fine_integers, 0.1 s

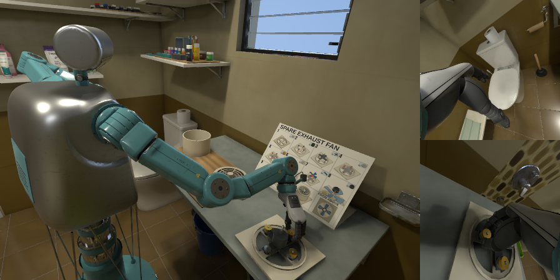R 404 -641 45, 0 0 -100, -66 -75 0, 22, tips 14 29 124, 24 65 125, 7 65 124. L 366 446 156, 0 0 -100, -91 -42 0, 96, tips 15 12 123, 21 -106 124, 4 -106 125. Base. Camera -194 -767 627, 69 59 -42, 66 -75 4
40399,-64101,4529,29395,-11056,-33,2164,1409,2851,12373,2381,6526,12482,684,6503,12421,36613,44635,15631,26493,-16849,40,9600,1517,1194,12311,2120,-10563,12425,411,-10617,12530,0,0,0

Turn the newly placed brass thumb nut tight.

40317,-64048,4429,30983,-5108,-29,2109,1410,2950,12343,2374,6498,12474,700,6420,12397,36549,44625,15669,26499,-16851,46,9600,1515,1193,12311,2122,-10561,12426,411,-10614,12531,-1,3,0
